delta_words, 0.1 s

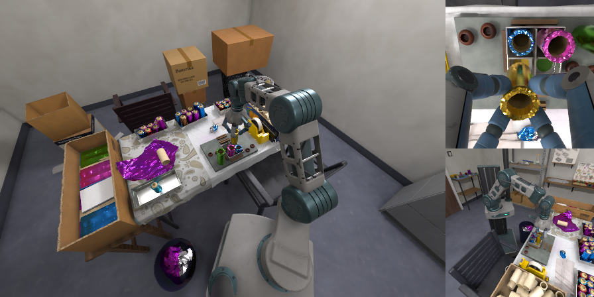R 67 605 550, 0 100 0, -96 0 27, 35, tips 0 -27 156, 27 0 156, 0 27 157, -27 0 156. Base. Head 19 54. Camera 765, 0 81 59, 100 0 0

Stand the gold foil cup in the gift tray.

R down 2 tipaway 0 close 15t500513494i479500490m500478490r521500490 B500500500
